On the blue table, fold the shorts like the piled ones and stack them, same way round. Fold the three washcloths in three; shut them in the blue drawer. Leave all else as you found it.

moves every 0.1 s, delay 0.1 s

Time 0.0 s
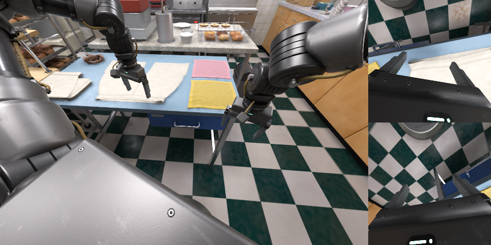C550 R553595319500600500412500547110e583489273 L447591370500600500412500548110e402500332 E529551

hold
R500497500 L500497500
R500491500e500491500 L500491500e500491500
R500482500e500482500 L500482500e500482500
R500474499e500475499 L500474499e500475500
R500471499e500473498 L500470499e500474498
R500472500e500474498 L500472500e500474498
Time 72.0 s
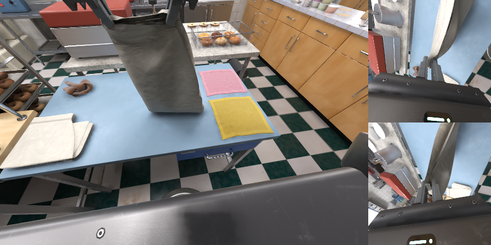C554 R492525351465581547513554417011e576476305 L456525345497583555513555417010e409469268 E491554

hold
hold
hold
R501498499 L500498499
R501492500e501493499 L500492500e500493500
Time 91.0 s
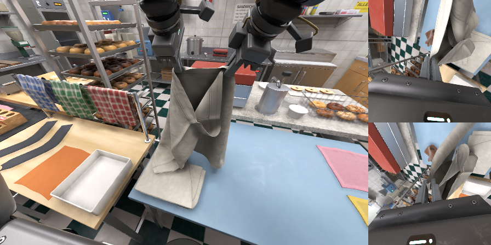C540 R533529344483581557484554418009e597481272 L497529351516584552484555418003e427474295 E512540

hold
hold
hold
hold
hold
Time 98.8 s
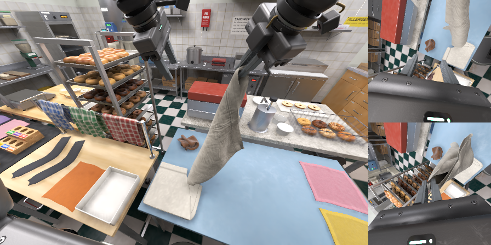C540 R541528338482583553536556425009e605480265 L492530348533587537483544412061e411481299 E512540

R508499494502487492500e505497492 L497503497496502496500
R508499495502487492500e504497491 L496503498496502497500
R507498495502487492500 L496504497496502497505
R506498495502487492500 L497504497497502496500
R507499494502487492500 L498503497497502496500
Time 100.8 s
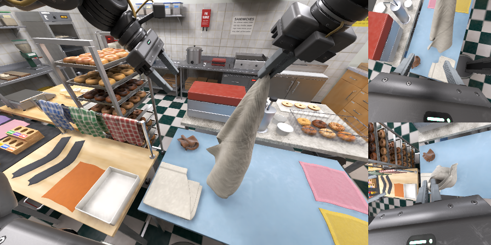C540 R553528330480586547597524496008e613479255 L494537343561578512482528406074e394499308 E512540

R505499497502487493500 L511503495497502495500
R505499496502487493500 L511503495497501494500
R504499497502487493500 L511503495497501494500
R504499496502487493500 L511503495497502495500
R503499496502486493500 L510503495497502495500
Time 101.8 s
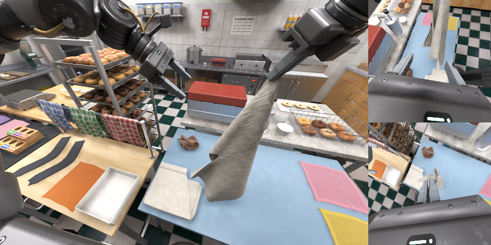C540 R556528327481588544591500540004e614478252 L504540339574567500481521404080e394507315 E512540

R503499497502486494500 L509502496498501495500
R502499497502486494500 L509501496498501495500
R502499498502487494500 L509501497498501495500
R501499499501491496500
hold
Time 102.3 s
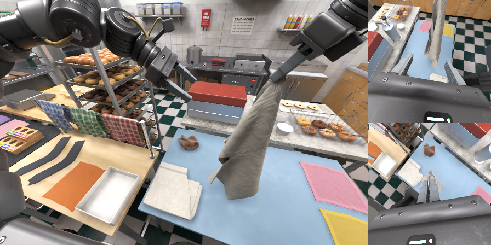C540 R558527326480588542579489561004e614478250 L509541337579561497481520404080e394511317 E512540

L500500499
hold
hold
R500499499
hold
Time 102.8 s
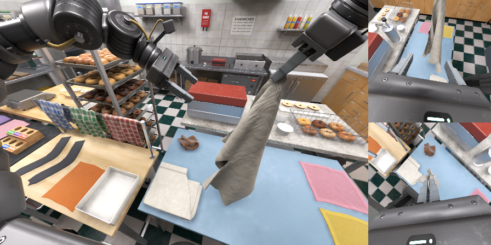C540 R558527326480588542578489561004e614478250 L509541337580561497481520404080e394511317 E512540

hold
R501499499501495497500 L503500499499500498500
R501499498502489495500 L507500497498501497500
R502499498502486494500 L509501496498501496500
R502499498502486494500 L510502497498501496500
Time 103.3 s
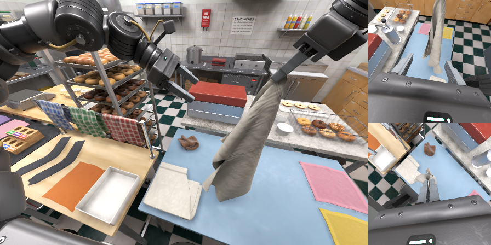C540 R558527326479589542572485568004e615478249 L511541337581559495481519404080e394513319 E512540

R502499498502486494500 L510502497498501495500
R502499498503486494500 L509501497498501495500
R501499498502486494500 L509501496498501495500
R501499497502486493500e502502503 L509501496498500495500
R501499497502486493500 L510501496497501495500
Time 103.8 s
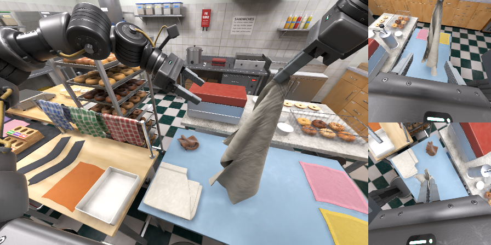C540 R559527325479589540553476582004e615477249 L515542335585552492481517403080e395517321 E512540

R502500498502486494500 L509501497498501496500
R502499499502486494500 L510501497498501496500
R502499498502486494500 L510501497498501496500
R501499497502486494500 L510501496498501495500
R501499497502487494500 L508501496498501495500
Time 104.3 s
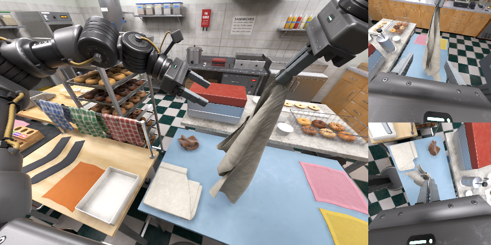C540 R560527324479590538529469590004e615478249 L520542334588545489481515403080e397521324 E512540

R500499499502491496500 L505500497
hold
hold
hold
hold
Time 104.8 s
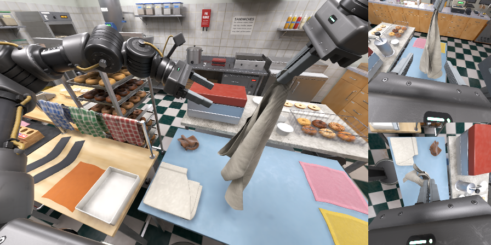C540 R560527324479590538519466592004e615477249 L522542333590542488481514403080e398523325 E512540

R500499499
hold
E489497
E465488
E436476
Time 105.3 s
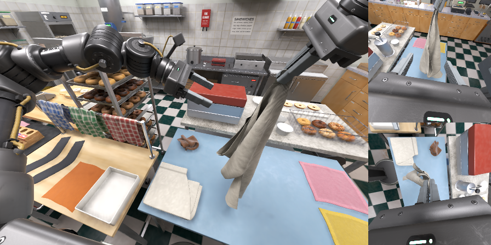C540 R558528325478590537517466592004e615478251 L520543333590542490483514403080e396523323 E510540

E417469
E419470
E443479
hold
hold
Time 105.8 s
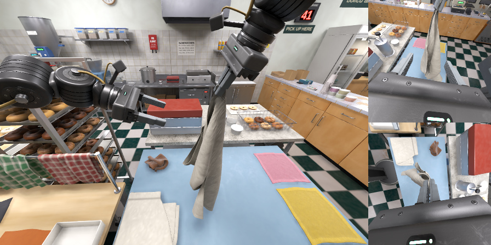C532 R519531338466590527482466592004e599481289 L481546331588542523519514403080e369526277 E489532

hold
hold
hold
hold
hold
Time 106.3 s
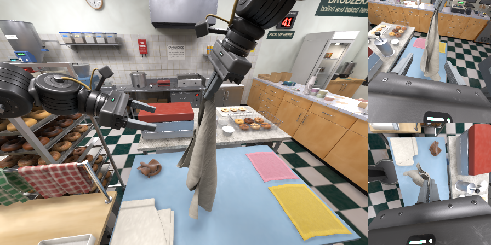C531 R518531338466590526481466592004e598481290 L479546331587542524520514403080e368526275 E489532

hold
hold
hold
hold
hold
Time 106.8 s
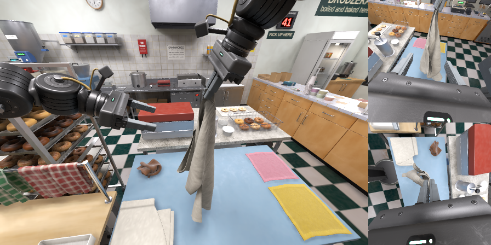C531 R518531338466590526481466592004e598481290 L479546331587542524520514403080e368526275 E488532

hold
hold
hold
hold
hold
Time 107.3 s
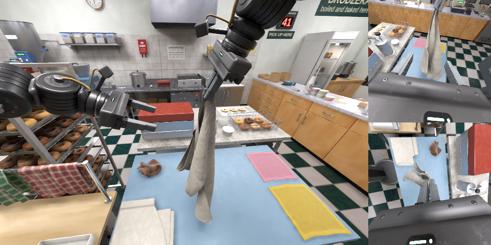C531 R518531338466590526481466592004e598481290 L479546331587542524520514403080e368526275 E488532

hold
hold
hold
hold
hold
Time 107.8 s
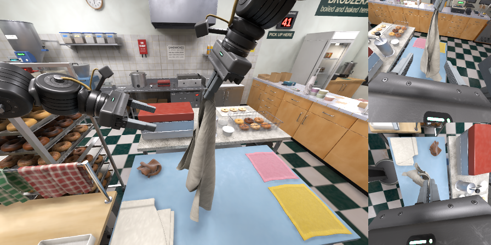C531 R518531338466590526481466592004e598481290 L479546331587542524520514403080e368526275 E488532

hold
hold
hold
hold
hold
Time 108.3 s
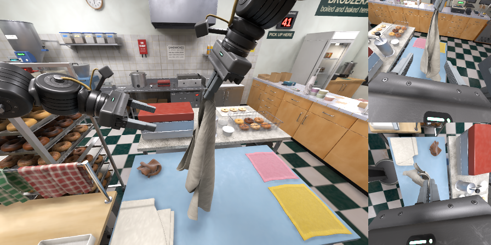C531 R518531338466590526481466592004e598481290 L479546331587542524520514403080e368526275 E488532

hold
hold
hold
hold
hold
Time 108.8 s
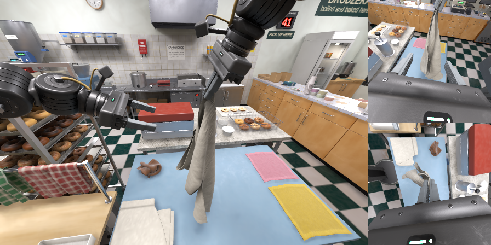C531 R518531338466590526481466592004e598481290 L479546331587542524520514403080e368526275 E488532

hold
hold
hold
hold
hold
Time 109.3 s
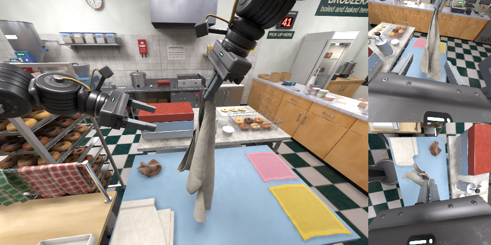C531 R518531338466590526481466592004e598481290 L479546331587542524520514403080e368526275 E488532

hold
hold
hold
hold
hold
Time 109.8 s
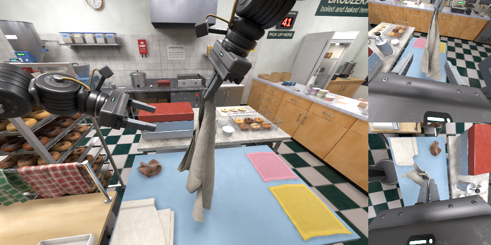C531 R518531338466590526481466592004e598481290 L479546331587542524520514403080e368526275 E488532

hold
hold
hold
hold
hold
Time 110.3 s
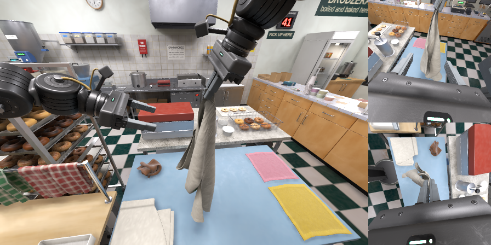C531 R518531338466590526481466592004e598481290 L479546331587542524520514403080e368526275 E488532

hold
hold
hold
hold
hold
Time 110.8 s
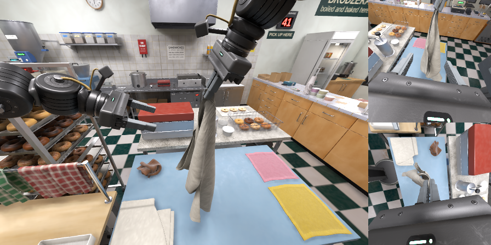C531 R518531338466590526481466592004e598481290 L479546331587542524520514403080e368526275 E488532

hold
hold
hold
hold
hold
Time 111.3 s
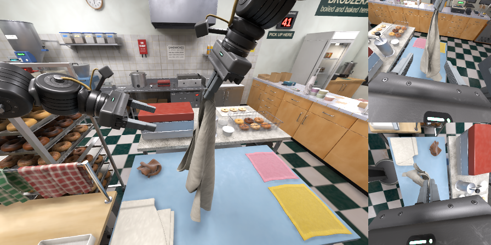C531 R518531338466590526481466592004e598481290 L479546331587542524520514403080e368526275 E488532

hold
hold
hold
hold
hold
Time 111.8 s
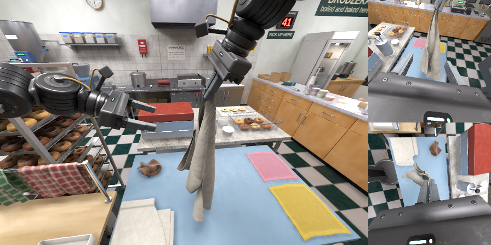C531 R518531338466590526481466592004e598481290 L479546331587542524520514403080e368526275 E488532

hold
hold
hold
hold
hold
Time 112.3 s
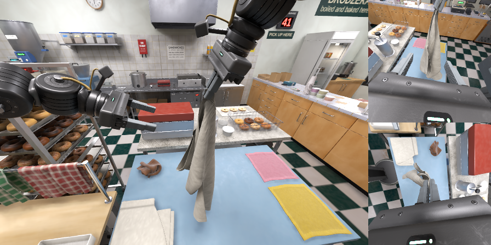C531 R518531338466590526481466592004e598481290 L479546331587542524520514403080e368526275 E488532

hold
hold
hold
hold
hold
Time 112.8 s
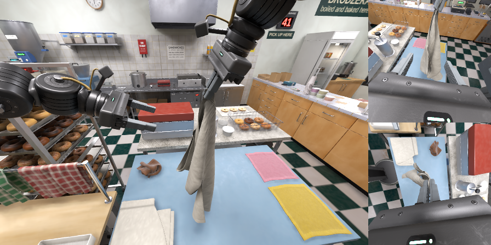C531 R518531338466590526481466592004e598481290 L479546331587542524520514403080e368526275 E488532

hold
hold
hold
hold
hold
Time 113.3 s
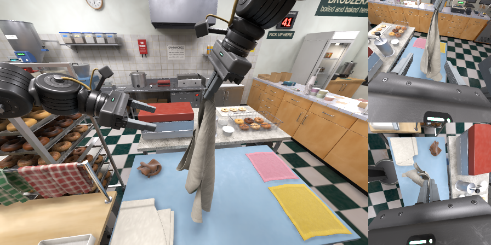C531 R518531338466590526481466592004e598481290 L479546331587542524520514403080e368526275 E488532

hold
hold
hold
hold
L504511498498496499496
L507522496497493498493e499507502
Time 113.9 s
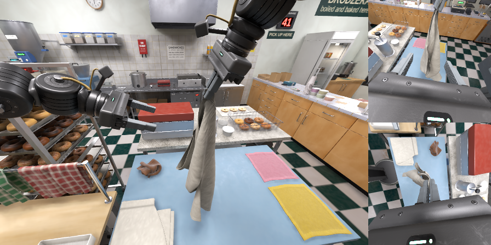C531 R518531338466590526481466592004e598481290 L480547331587542526522513403080e368527275 E488532

L509529494496491498500
L508529495496491498495
L509529495496491498500
L509529496496491498496
L510528497496491498500
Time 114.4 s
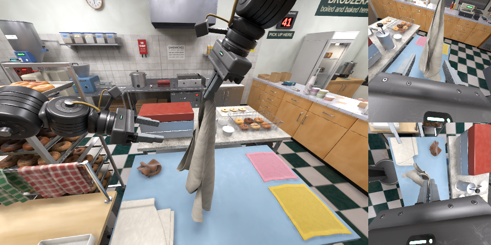C531 R518531338466590526481466592004e598481290 L484559329584541535535507407066e368532278 E488532

L510529498496492498500
L511529500
L511529502499498499500e509516514
L511529504e509517514
L512528505e511519515
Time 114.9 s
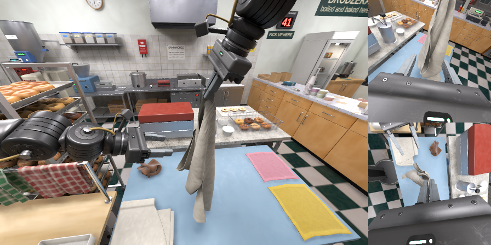C531 R518531338466590526481466592004e598481290 L489575329582540540544502410066e372540285 E488532

L513528506
L513528507
L513528507
L512527506
L508518504
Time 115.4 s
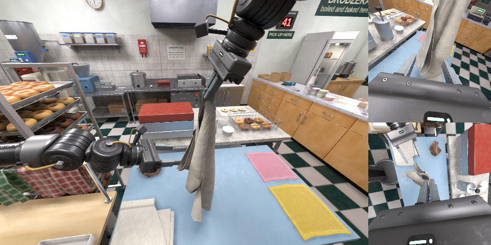C531 R518531338466590526481466592004e598481290 L495588332582540540543502410066e377551291 E488532

hold
L500500500
hold
L500500499
hold
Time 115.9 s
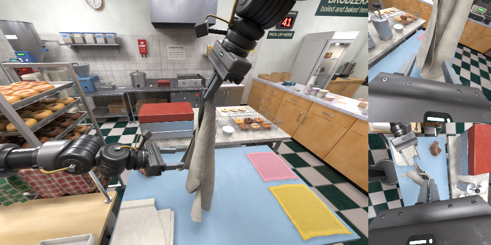C531 R518531338466590526481466592004e598481290 L496591333582540540543502410066e378553292 E488532

hold
hold
hold
hold
hold
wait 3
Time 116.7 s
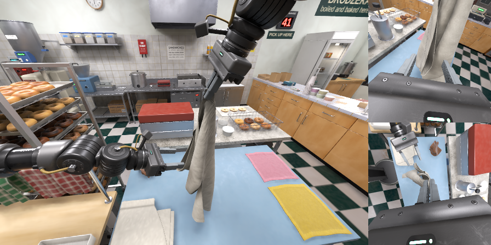C531 R518531338466590526481466592004e598481290 L496591333582540540543502410066e378553292 E488532

hold
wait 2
L505502503500500500493
L509505507500500500486
L513506510
L514507510
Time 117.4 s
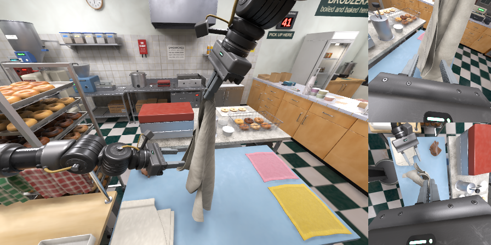C531 R518531338466590526481466592004e598481290 L499592336582540540543502410052e381555295 E488532

L516507510
L517508509500500501496
L515507508
L512506506e513502508
L507504503e507502503
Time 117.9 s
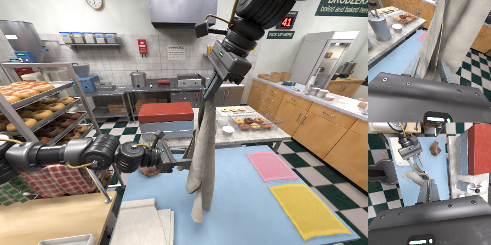C531 R518531338466590526481466592004e598481290 L506596340582541540543502410048e388557300 E488532

Le503501502
hold
L500500499500500499476
hold
hold
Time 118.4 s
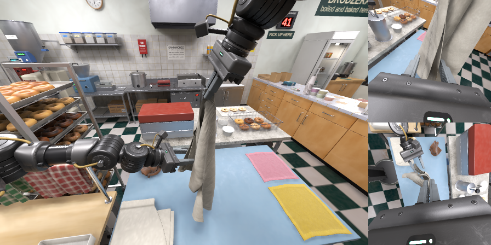C531 R518531338466590526481466592004e598481290 L507596340582541540543502410037e389558300 E488532

L500499500
L500499500500500500476
hold
hold
hold
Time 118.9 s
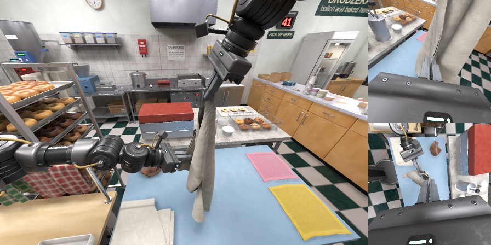C531 R518531338466590526481466592004e598481290 L507596340582540540543501410003e389558300 E488532

hold
hold
hold
hold
hold
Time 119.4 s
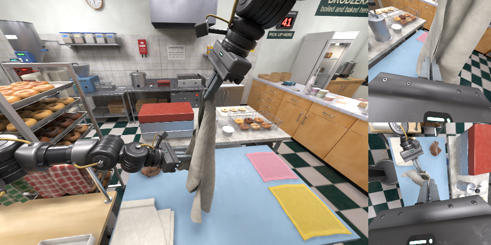C531 R518531338466590526481466592004e598481290 L507596340582540540543501410003e389558300 E488532

hold
hold
hold
hold
hold
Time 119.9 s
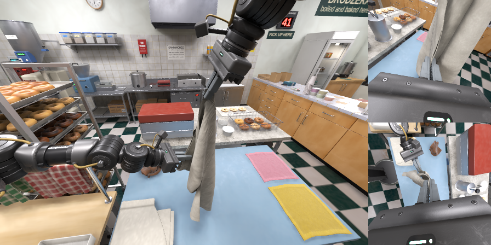C531 R518531338466590526481466592004e598481290 L507596340582540540543501410003e389558300 E488532

hold
hold
hold
hold
hold
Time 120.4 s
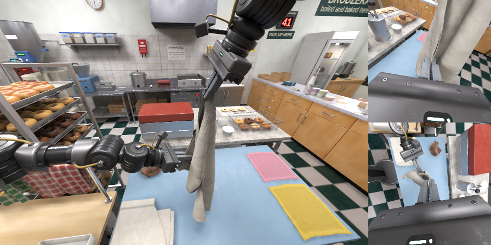C531 R518531338466590526481466592004e598481290 L507596340582540540543501410003e389558300 E488532

hold
hold
hold
hold
hold
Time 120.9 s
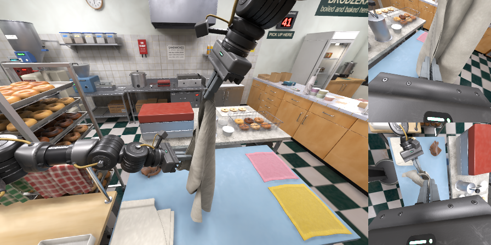C531 R518531338466590526481466592004e598481290 L507596340582540540543501410003e389558300 E488532

hold
hold
hold
hold
hold
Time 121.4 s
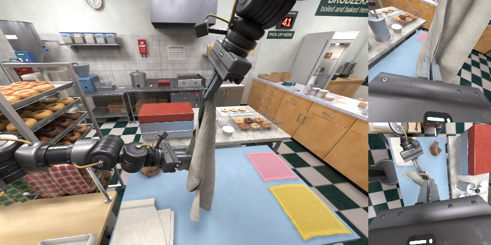C531 R518531338466590526481466592004e598481290 L507596340582540540543501410003e389558300 E488532

hold
hold
hold
hold
hold
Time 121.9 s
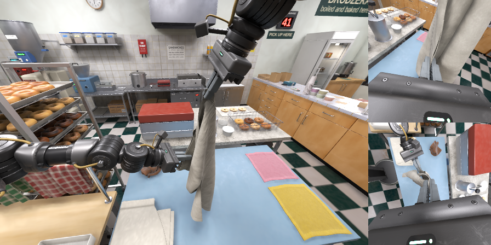C531 R518531338466590526481466592004e598481290 L507596340582540540543501410003e389558300 E488532

hold
hold
hold
hold
R507502500500498502500 L492494499499500505500
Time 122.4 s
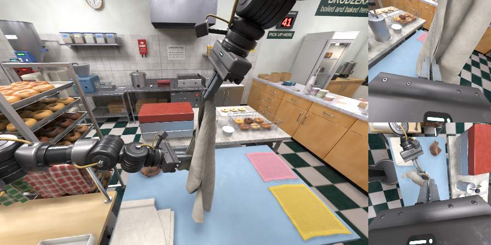C531 R518531338466590526481466592004e598481290 L507596340582540540543501410003e389558300 E488532

R514504501499497504500 L484488498499500509500
R520505501498497506500 L479483497498501511500
R522505501497498507500 L480484497498502511500e495458491
R521505501497498507500 L480483498497501511500
R519505502498497506500 L479484498497501511500
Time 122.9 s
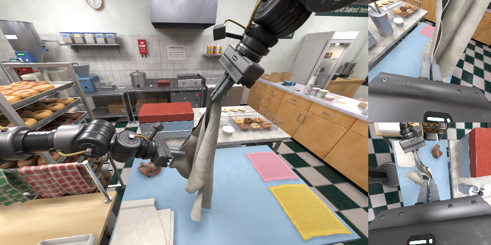C531 R526533339457587522481467593004e610488291 L498589339575554537541505409003e386540297 E488532

R517505502498497506500 L479483497497501511500
R517506501498497506500 L480483498498502511500
R516507501498498506500 L482482498498502511500
R516508501498498506500 L485481498498501511500
R515511501497497507500 L487479497499501512500
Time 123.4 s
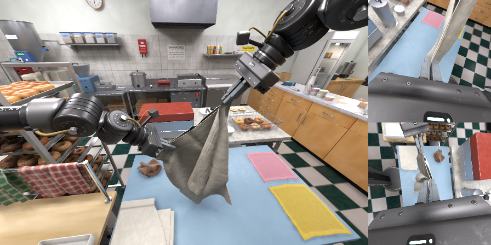C531 R534536340447583517480468593004e622498292 L489581338565568533538508408003e387524292 E489532

R515513501496497509500 L488478497500501512500
R514516501496497510500 L488476498500501511500
R514519501496497509500e525529498 L488474498500500511500
R513521500496497509500 L488472498500500511500
R512523500496497509500 L489472497500500511500
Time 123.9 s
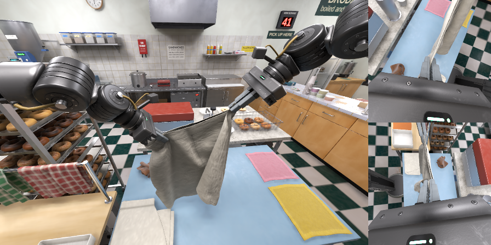C531 R540545340434575509480472594004e633512292 L483569337551580532535515407003e392509286 E488532

R511524500496497509500 L490472498500501511500
R510525501496498509500 L492473498500501511500
R509525501496498509500 L494474499500500511500e521470486
R507524501496498509500 L495475499500500510500e523471486
R503524500496498508500 L497475499501500510500
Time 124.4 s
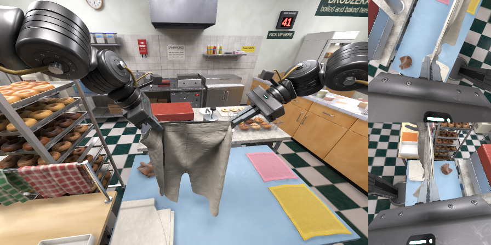C531 R544557341422563500479474594004e642527292 L481557336536588531531520407003e402495280 E489532

R498525499496498507500 L499475499501500508500
R491527499496498507500 L502475499501499507500
R486529499496499507500 L504474500501499506500
R483531499496499507500 L507474501501500507500
R480531498496499508500 L510474501501500507500
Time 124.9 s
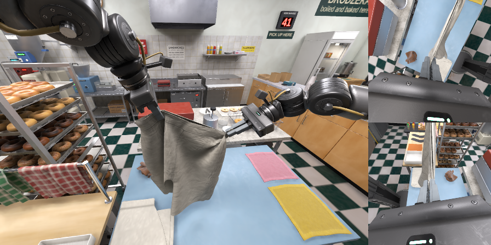C531 R538571340414550493479477595004e644537294 L484544336524592532527525407003e415485276 E488532

R479530498496498508500e494512514 L512475501502500507500
R479528497496498508500e492510515 L513476500502500506500
R481525497496499508500 L511479500502500506500
R482522498496499507500 L510481501501500506500
R486518499495499507500 L508483501501500506500
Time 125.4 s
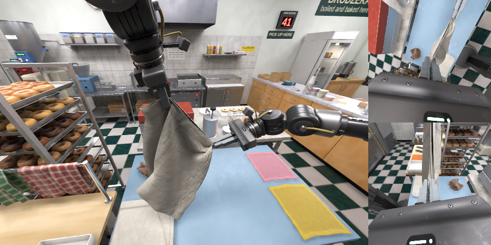C531 R528581339408537488480479596004e640543301 L489536337514593533524529407003e431479271 E488532

R491515500496498506516 L507485501502500505500
R498512500497499504500 L504489501502499503500
R501509499498500502536 L502490501501498500500
R502506499 L500491500
R500501499499500500538 L500496499500498498500
